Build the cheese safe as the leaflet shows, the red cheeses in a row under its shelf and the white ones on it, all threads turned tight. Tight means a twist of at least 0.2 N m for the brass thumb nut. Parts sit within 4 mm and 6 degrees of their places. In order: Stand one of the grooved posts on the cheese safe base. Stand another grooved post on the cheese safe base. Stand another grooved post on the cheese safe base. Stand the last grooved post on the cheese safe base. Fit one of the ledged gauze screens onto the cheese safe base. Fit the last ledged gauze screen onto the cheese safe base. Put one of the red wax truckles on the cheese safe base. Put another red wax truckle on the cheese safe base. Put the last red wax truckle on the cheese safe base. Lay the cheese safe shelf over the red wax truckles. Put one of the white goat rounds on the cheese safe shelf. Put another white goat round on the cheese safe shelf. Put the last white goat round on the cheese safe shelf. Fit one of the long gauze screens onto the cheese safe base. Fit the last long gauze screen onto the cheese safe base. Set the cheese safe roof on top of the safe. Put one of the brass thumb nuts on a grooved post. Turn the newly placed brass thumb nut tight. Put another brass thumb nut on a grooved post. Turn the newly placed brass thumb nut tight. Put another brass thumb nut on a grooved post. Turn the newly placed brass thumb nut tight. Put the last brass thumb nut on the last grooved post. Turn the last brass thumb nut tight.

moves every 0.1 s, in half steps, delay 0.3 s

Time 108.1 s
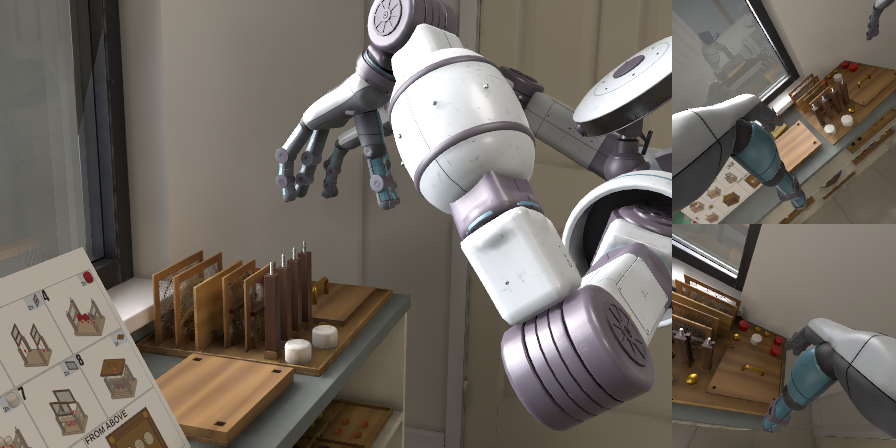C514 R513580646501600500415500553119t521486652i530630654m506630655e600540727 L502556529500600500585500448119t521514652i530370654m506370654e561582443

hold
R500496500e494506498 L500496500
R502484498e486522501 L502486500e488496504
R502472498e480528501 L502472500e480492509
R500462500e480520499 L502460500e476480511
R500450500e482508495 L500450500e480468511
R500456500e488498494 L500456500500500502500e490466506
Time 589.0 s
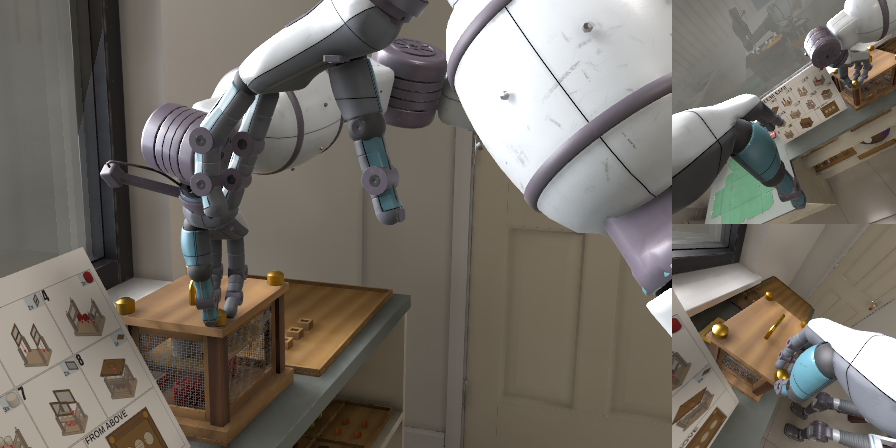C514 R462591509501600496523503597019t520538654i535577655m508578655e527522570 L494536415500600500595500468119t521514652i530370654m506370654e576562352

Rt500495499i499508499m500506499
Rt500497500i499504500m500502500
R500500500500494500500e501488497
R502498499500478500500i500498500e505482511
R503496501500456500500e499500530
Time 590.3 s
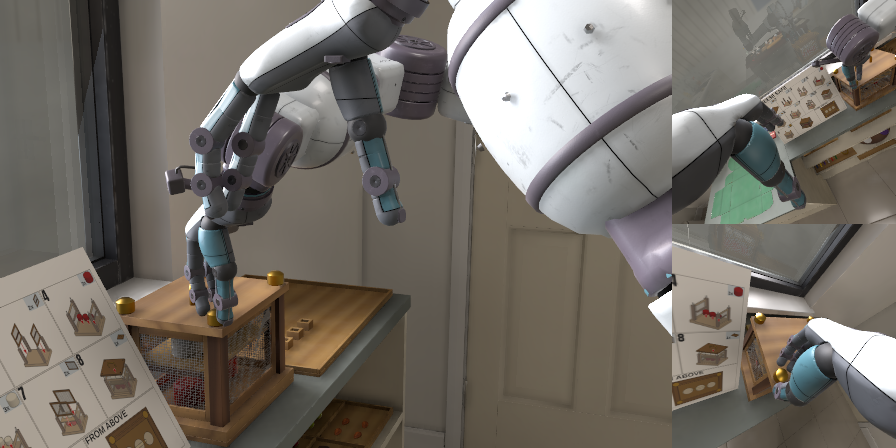C514 R463591509504600498449504586031t521532654i534583655m508583655e529521587 L494536415500600500595500468119t521514652i530370654m506370654e577562352

R501504502498434501500
R500510500496454500500t500503500i500497500m501497500
R499508498496476500500t500506500i500495500m501494500
Ri500495500
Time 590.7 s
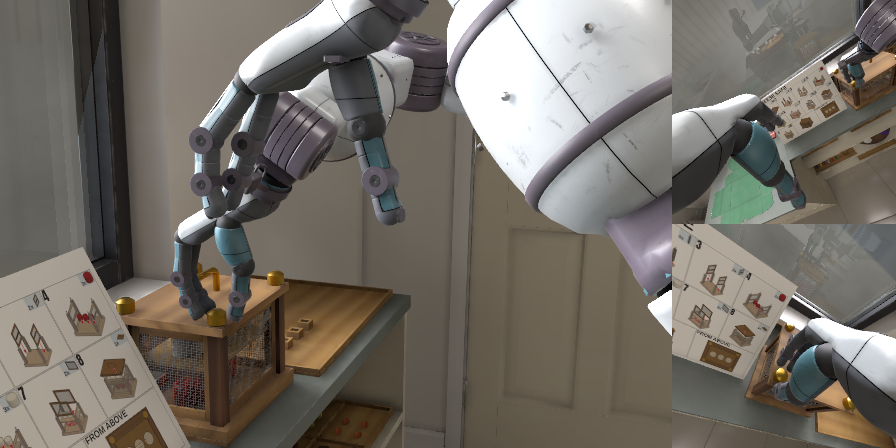C514 R463591510505600501409504540031t521532654i534583655m509583655e533519603 L494536415500600500595500468119t521514652i530370654m506370654e577562352

Rt500505500i500495500m500494500
Rt500505500i500497500m500494500
Rt500502499i500498499m500498499
Rt501509497i499496498m499495497
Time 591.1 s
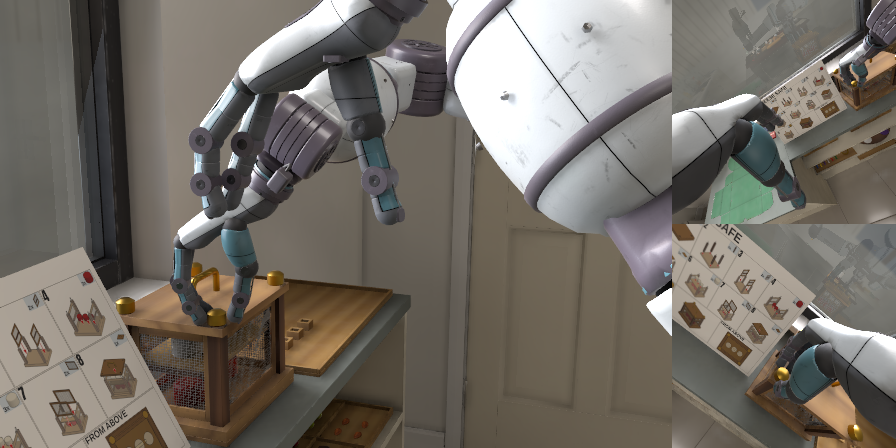C514 R463592510505600501402504519021t521537654i534579655m509578655e535522610 L494536415500600500595500468119t521514652i530370654m506370654e577562352

Rt502515495i499492498m499492496
R500500500500504500500t502516495i499492498
R500498500500516500500i499492498e496492484
R500498500500530500500t502516495m500492496
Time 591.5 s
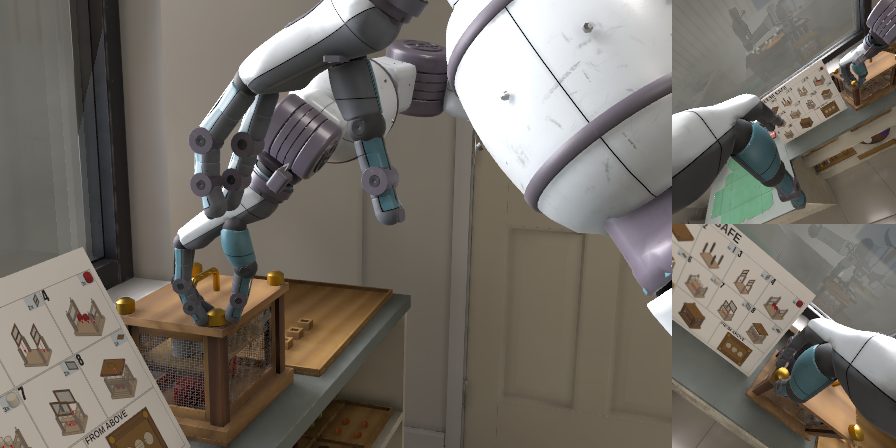C514 R463592510505600500402504520017t521539653i534578654m509576655e535522610 L494536415500600500595500468119t521514652i530370654m506370654e577562352

R500500500502544499500i498492497
R500500500502552499500t502517495i498491497m499491496e485490448
R501498497502556499500t502518495
R500498500502558499500
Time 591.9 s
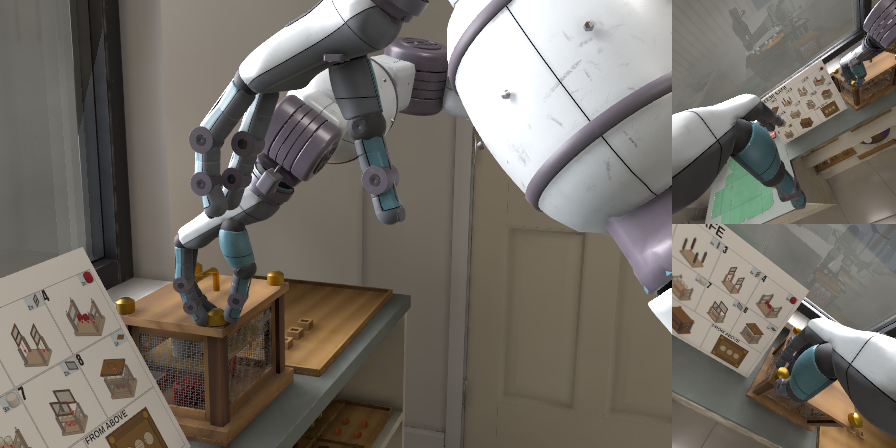C514 R463592510504600499406504534016t521540653i534577655m509576654e534521607 L494536415500600500595500468119t521514652i530370654m506370654e577562352

R500498500502558499500t504517495e486502443
R500498500502556499500
R500498500502556499500
R500498500502554499500
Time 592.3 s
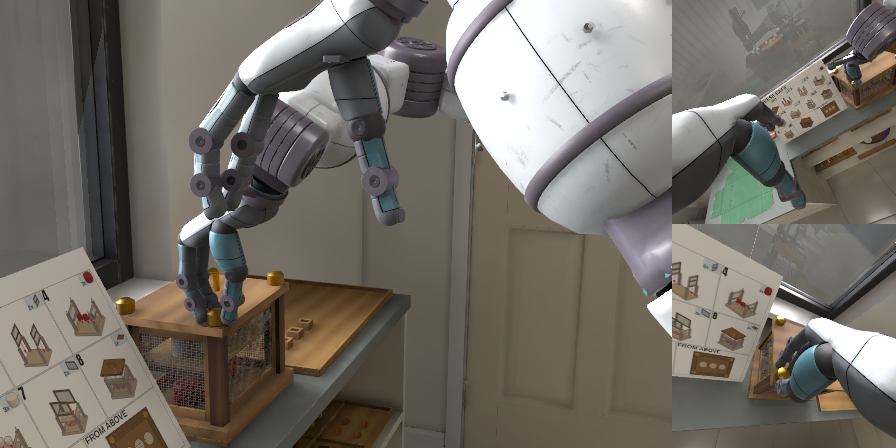C514 R463592509504600498428505570016t519540653i534577654m508576654e531521596 L494536415500600500595500468119t521514652i530370654m506370654e577562352

R500500500502544499500e492506458
R502500499502532499500
Rt508518495
R502498499500506500500
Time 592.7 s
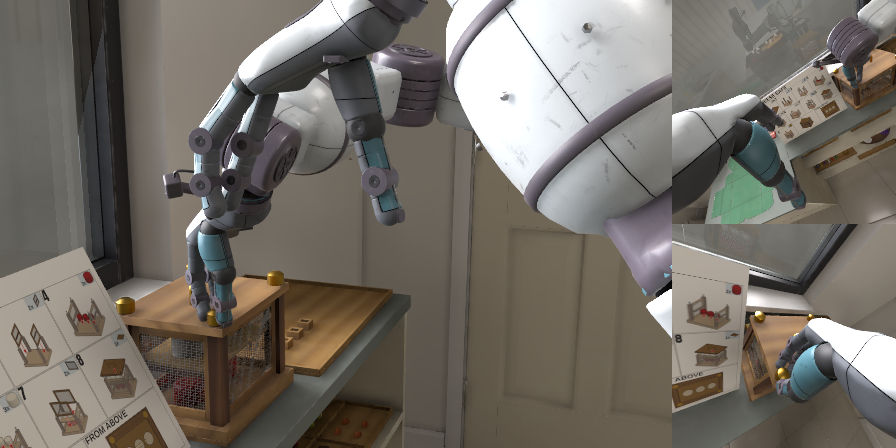C514 R463592509503600497461504592015t518540653i534576654m508576654e528524586 L494536415500600500595500468119t521514652i530370654m506370654e577562352

hold
R503498501500500500500
Rt506512497i499494498m500494498
Rt501503500i500499500m500499500
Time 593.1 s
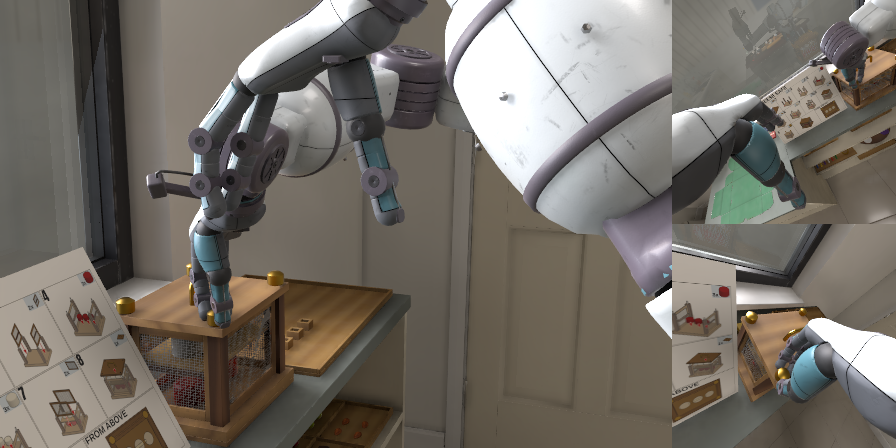C514 R463592509503600497471504596015t518540653i534576654m508576654e527524582 L494536415500600500595500468119t521514652i530370654m506370654e576562352

Rt500499500i500501500m500501500
hold
R500500500t500499500i499501500m500501500
Rm500501500
Rt500497500i500503500m500504500
